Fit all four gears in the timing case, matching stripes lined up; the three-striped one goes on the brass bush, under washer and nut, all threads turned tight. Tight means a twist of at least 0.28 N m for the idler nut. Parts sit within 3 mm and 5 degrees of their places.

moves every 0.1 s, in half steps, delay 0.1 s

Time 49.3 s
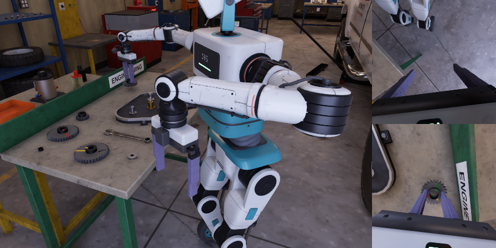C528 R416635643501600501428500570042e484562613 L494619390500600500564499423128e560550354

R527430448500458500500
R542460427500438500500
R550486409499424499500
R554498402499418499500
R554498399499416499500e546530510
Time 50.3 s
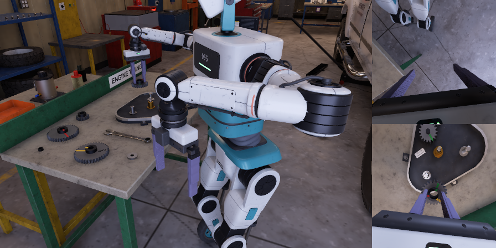C528 R439624598500600502415501448042e508574620 L494619390500600500564499423128e560549354

R555498401498416496500
R553500404498420496500
R550500409497426497500
R539498430497440497500
R527498451499460499500
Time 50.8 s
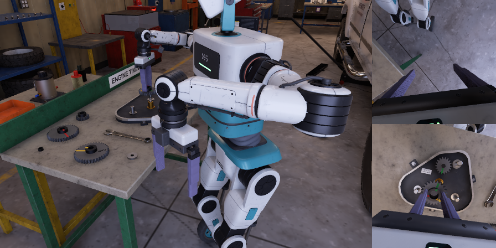C528 R453624573500600501472501404042e509572620 L494619390500600500564499423128e560549354

R515498476499480499500
R505498491
hold
hold
hold
hold
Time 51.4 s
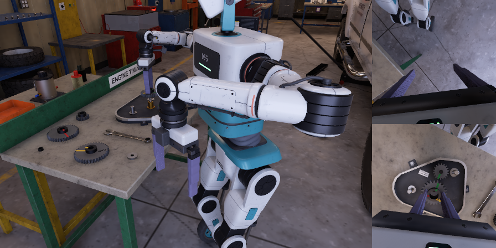C528 R455624568500600501485501401042e507571620 L494619390500600500564500423128e560549354

R501516499500498500500
R503538500
R503542500
R503538500
R500534500e504506501
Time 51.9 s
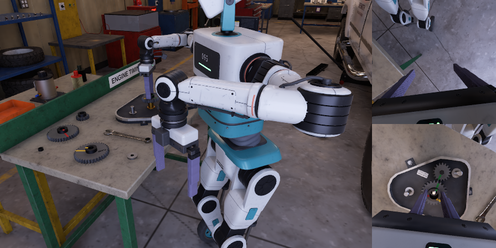C528 R455633568500600501486501401042e509571620 L494619390500600500564500423128e560549354

R500530500
R500528500
R500524500
R501512499
R501500499
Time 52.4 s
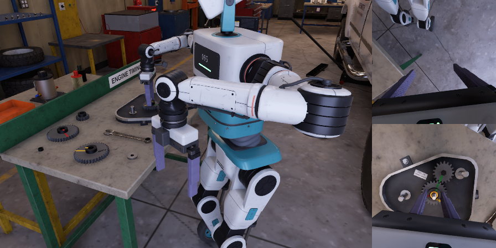C528 R455641568500600501486501401043e509571620 L494619390500600500564500423128e560550354

hold
hold
R500502500500500500526
hold
hold
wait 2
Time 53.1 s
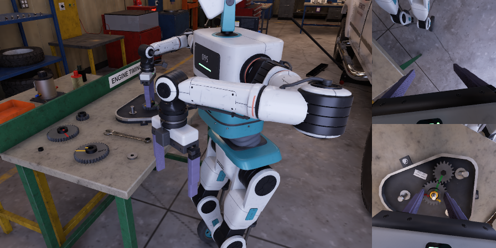C528 R455642568500600500486500401068e509571620 L494619390500600500564500423128e560550354

hold
R500488500
R500464500
R497440492
R492424479500498500500
R480436454500494500500
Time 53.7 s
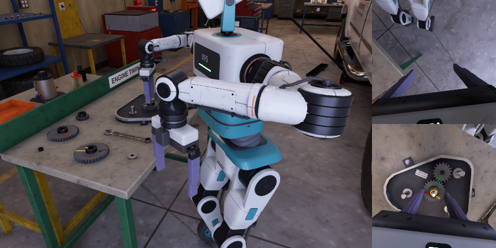C528 R455634568500600500486500401068e508571620 L494619390500600500564500423128e560550354

R465470423500490500500
R455496402500488500500
R453506395499488499500e382448444
R455508394499488499500e388448430
R455508394499488501500
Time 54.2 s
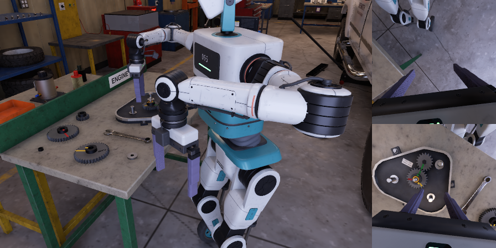C528 R445626547500600501495501400068e482560612 L494619390500600500564499423128e560549354

R452506394499490501500
R452508394497490500500
R452508394497488500500
R452508394499488501500
R452508394499488501500
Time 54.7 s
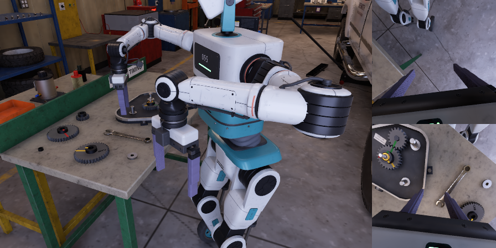C528 R432628518501600501506501400068e457551587 L494619390500600500564499423128e560550354

R452508394499488501500e455496394
R450508395497488503500e465496395
R450508395497488503500
R452508397499488501500
R452508399499488501500
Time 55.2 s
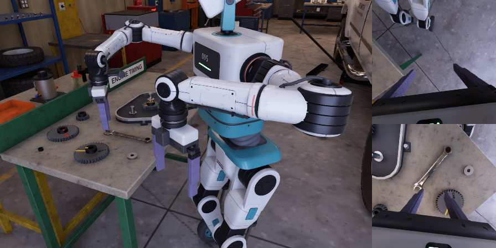C528 R419630489501600501517501401068e444550558 L494619390500600500564499423128e560549354

R458506413499490501500
R470504436497494503500
R481504462497496503500
R488502486
hold
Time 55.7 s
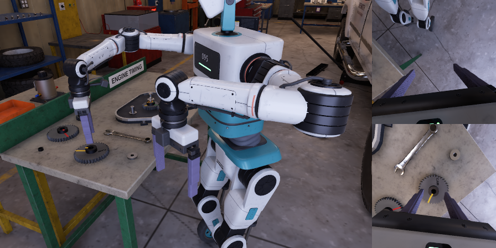C528 R410632468501600500525500403068e443554534 L494619390500600500564500423128e560549354

hold
hold
hold
R496518502501500501500
R493538504
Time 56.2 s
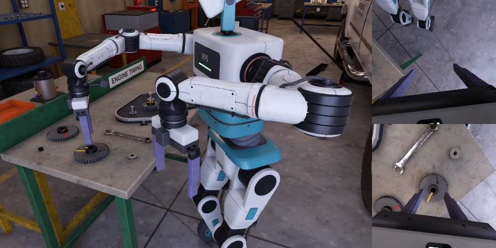C528 R409632468500600500525500403068e443554534 L494619390500600500564500423128e560549354

R494548503
R499548501
R500544500
R500534500
R500518500
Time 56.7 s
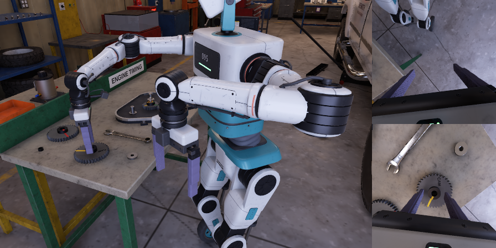C528 R408644469500600501525501403068e443561533 L494619390500600500564500423128e560549354

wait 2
R500500500
R500500500500500500460
R500500500500500500460
R500500500500500500460
hold
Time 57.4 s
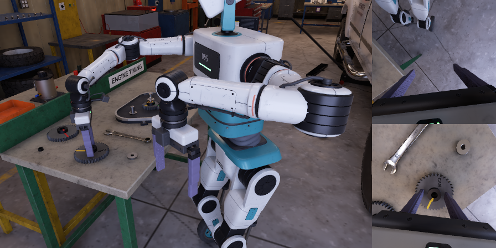C528 R408646469500600500525500403068e443562533 L494619390500600500564500423128e560549354

R500500500500500500460
R499500501500500500460
R499496501500500500490
R499482501500500500490
R499462501500500500490
R500426500500502500500
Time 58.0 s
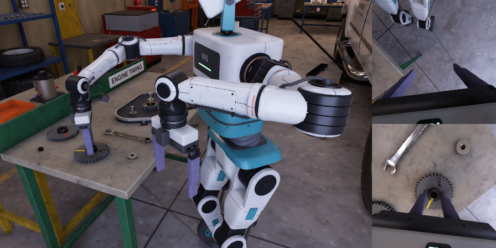C528 R408646469500600500525500403042e443562533 L494619390500600500564500423128e560549354

R504400504499508501500
R512404534499532501500e500444547
R520434569500558500500e501454578
R527468588500572500500e504468592
R528486593500576500500e510478595
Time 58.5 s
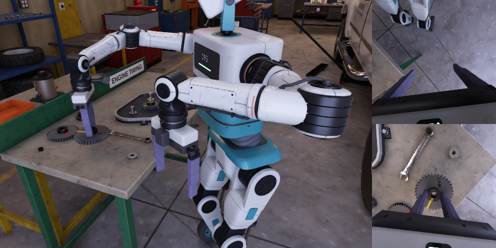C528 R411628476500600500501500400042e443551544 L494619390500600500564500423128e560550354

R529490591500576500500e514486590
R527490591500576500500e521488591
R528490593500578500500e527490588
R529490591499578499500e532494588
R528490590499576499500e538496585
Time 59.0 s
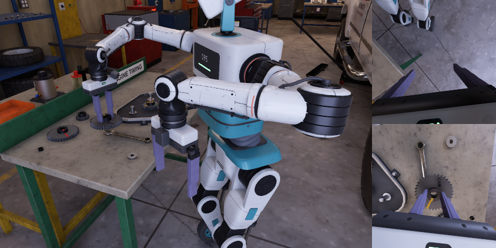C528 R418628502499600501433500426042e448547570 L494619390500600500564500423128e560550354

R527490591500576500500e542502581
R528492593500578500500e548510581
R529490591500578500500e553514578
R529490591500576500500e559518575
R528490590500576500500e563524570
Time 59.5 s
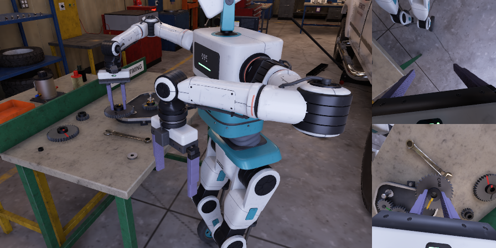C528 R426628527499600500400499492042e461550593 L494619390500600500564500423128e560550354

R525492587500574500500e565530565
R526492580500568500500e565532556
R520490563500554500500e552524538
R515490542501538499500
R506490520500518500500
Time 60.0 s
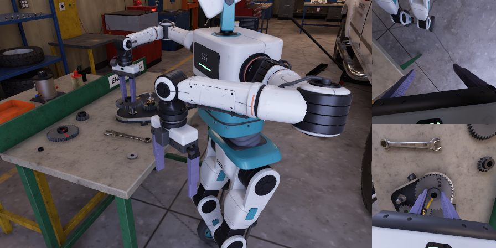C528 R433628550499600500416499555042e479558610 L494619390500600500564500423128e560550354

R502488504500504500500
hold
hold
hold
hold
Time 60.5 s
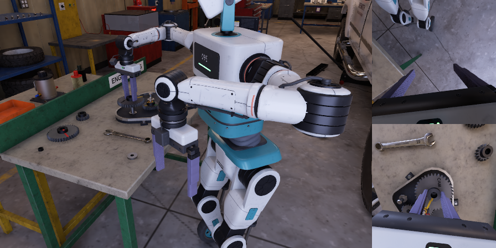C528 R434628553500600500421500561042e481559611 L494619390500600500564499423128e560550354

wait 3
R504504498
R506518497
R507524498
R501522499
R500520500
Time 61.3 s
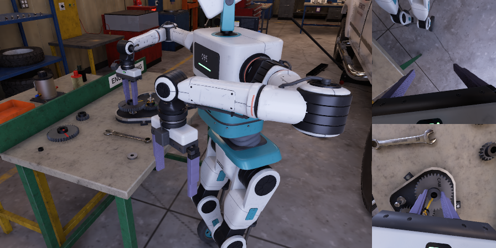C528 R435634552500600500421499561043e481560611 L494619390500600500564499423128e560550354

R501522499
R501518499
R501514499
R501504499
hold
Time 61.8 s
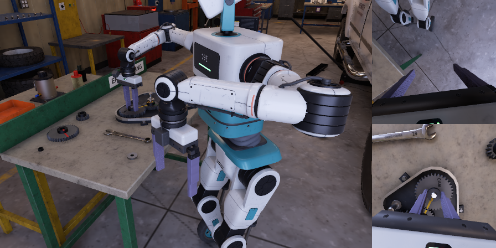C528 R435642552500600500421500561042e480560611 L494619390500600500564499423128e560550354

hold
R501504499500500500522
hold
hold
hold
hold
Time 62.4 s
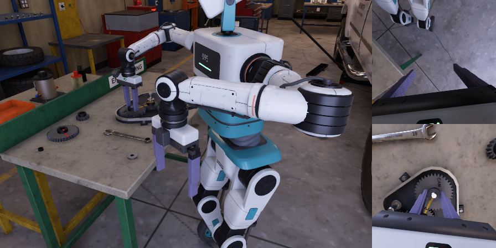C528 R435642552500600500421500561046e480560610 L494619390500600500564500423128e560550354

R504502501
R503498503
R503476503
R501448496
R504428482500496500500
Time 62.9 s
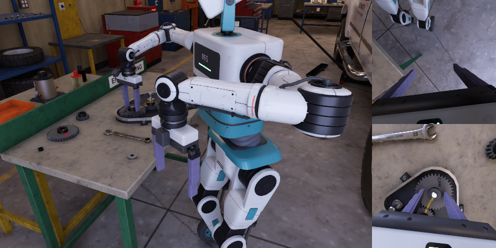C528 R435640552500600500421500561064e481560611 L494619390500600500564500423128e560550354

R507426460500490500500
R513454425501482499500e451460465
R518488396501476499500e429452441
R521506382500472500500e423456424
R522512381500472500500e423466410
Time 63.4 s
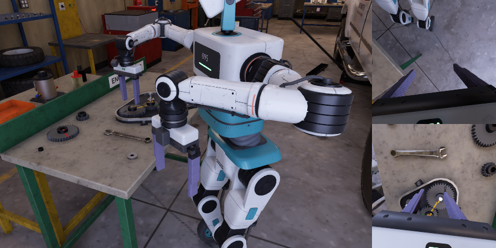C528 R437626536500600501414499551064e471552603 L494619390500600500564500423128e560549354

R522510381500472500500e428468402
R521510379499472499500e435478394
R521510379497472500500e445486390
R521512379497472500500e454490388
R521512379497472500500e464494384
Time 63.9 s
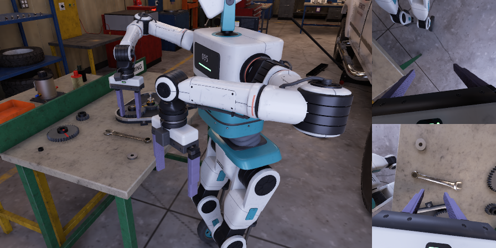C528 R443629503500600502403499525064e451545575 L494619390500600500564499423128e560549354

R521510379497472500500
R521508382497472500500
R520510389499474499500
R515508412499480499500
R510504437497486500500
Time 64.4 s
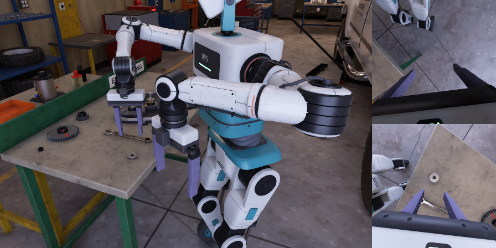C528 R448632471500600501400500499064e444545543 L494619390500600500564499423128e560550354

R503502467
R498500490499498501500
hold
R500500500
R500504500
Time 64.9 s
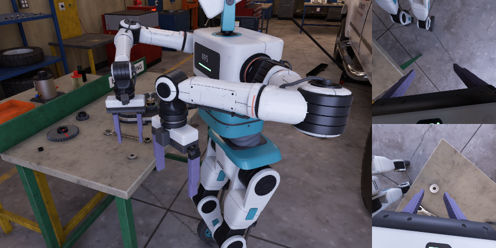C528 R450632462500600501400500493064e444547535 L494619390500600500564500423128e560550354

R499522501
R497542503497500500500
R497558500
R497564500e497528492
R497556500e498524490
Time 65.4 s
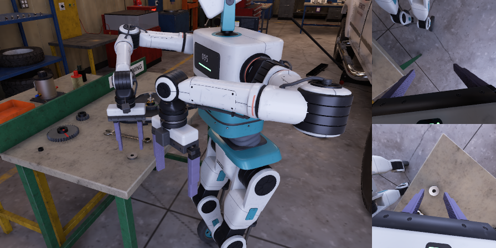C528 R449642463500600500400500493064e444551534 L494619390500600500564500423128e560550354

R500540500e498518496
R500520500
R500506500
hold
hold
R500500500500500500460
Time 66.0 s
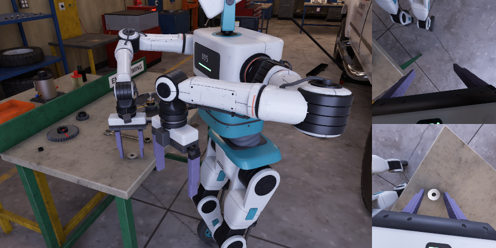C528 R449650463500600500400500493064e443555533 L494619390500600500564500423128e560550354

R500500500500500500460
R500500500500500500460
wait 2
R500500500500500500460
R500500500500500500490
R500500500500500500490
R500488500500500500490
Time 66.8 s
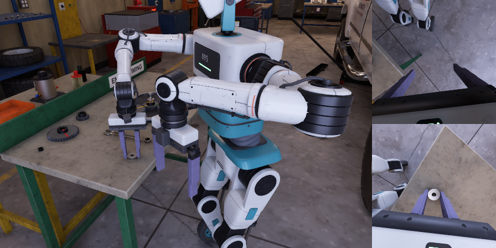C528 R449650463500600500400500493038e443555533 L494619390500600500564500423128e560550354

R500468500
R500442500
R501420501
R502416518501504499500
R501428548501512499500
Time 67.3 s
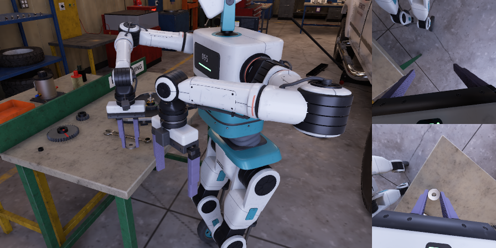C528 R449635463499600499400499493038e444549535 L494619390500600500564500423128e560550354

R504452581500518500500
R506480605500524500500e508478602
R505498617501528499500e516490611
R505502620501528499500e524500614
R505504620501528499500
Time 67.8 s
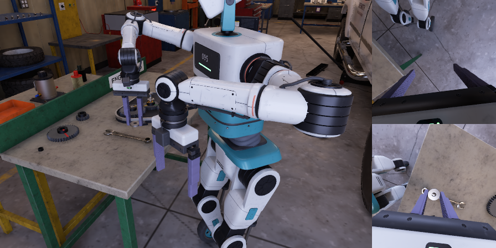C528 R451627489499600499401500514038e447542559 L494619390500600500564500423128e560550354

R505504620501528499500
R505502620501528499500
R505502620503528500500
R506504619503528500500
R505504620503528500500
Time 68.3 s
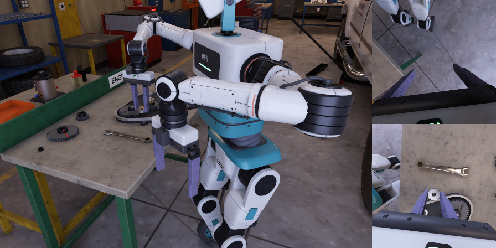C528 R453627521499600499408500540038e462548593 L494619390500600500564500423128e560550354

R505502620501528499500
R505502620501530499500
R505502620503528500500
R503502619504528498500e610566541
R504504603504524498500e591560523
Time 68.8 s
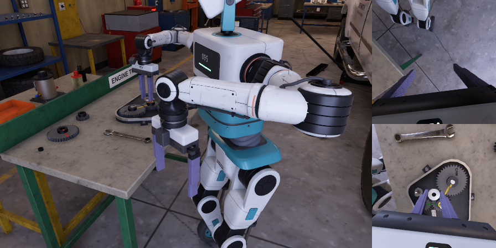C528 R455628554499600498422500563038e493565616 L494619390500600500564500423128e560550354

R504504578503518500500
R501502548503510500500
R501500520
hold
hold
